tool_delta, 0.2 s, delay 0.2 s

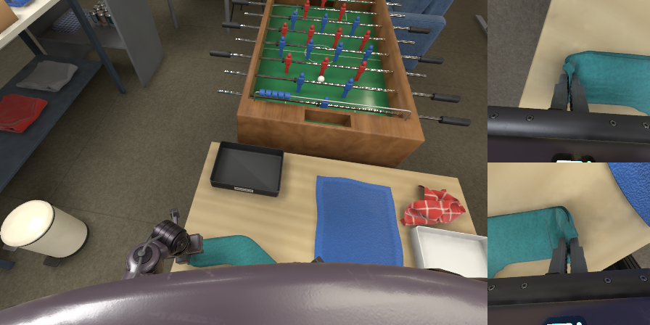R 112 780 51, -5 100 5, 66 7 -74, 4. L -169 794 150, 7 100 1, 99 -7 15, 4. Base. Camera 815, 0 85 53, 100 0 0

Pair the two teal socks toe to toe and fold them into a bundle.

R499494492500500500502 L500501495500500500496 B500500500
